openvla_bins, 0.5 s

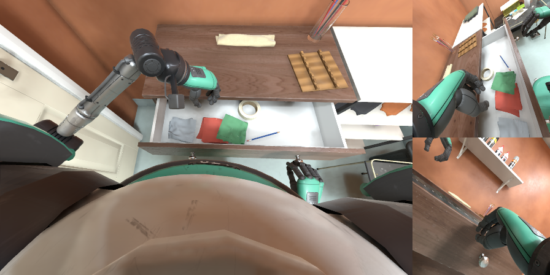R 308 109 506, 3 -53 85, 0 -85 -53, 3, tips 14 38 124, 21 56 126, 4 56 125, -12 57 122, -27 59 109. L -3 -114 445, 1 33 94, -93 35 -11, 25, tips 15 -27 124, 21 -67 125, 4 -66 125, -13 -67 122, -28 -69 109. Base. Head 6 66. Camera 641, -1 -33 -94

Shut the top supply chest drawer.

115 130 165 159 130 131 8 128 128 128 128 128 128 128 128 128 128 128 128 128 128 128 74 126 124 128 118 96 65 128 128 128 128 128 128 128 128 128 128 128 128 128 128 128 128 128 128 128 128
